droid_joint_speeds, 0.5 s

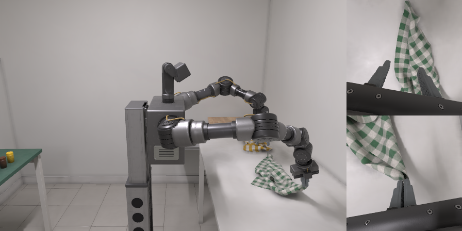R joints 103 20 -126 70 -41 17 -121, 708 -183 955, 28 26 -93, 96 -3 28, 3. L joints 110 25 -125 79 -61 19 18, 640 261 991, 11 -5 -99, 78 -62 12, 60. Torso joints 749. Base. Camera 104 -1325 1609, -2 96 -26, 100 2 -1

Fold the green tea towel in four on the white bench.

[0.00, 0.00, 0.00, 0.00, 0.00, 0.00, 0.00, 0.95, 0.04, -0.34, 0.16, 0.26, -0.11, -0.01, 0.01, 0.45, 0.000, 0.000, 0.000, 0.000]
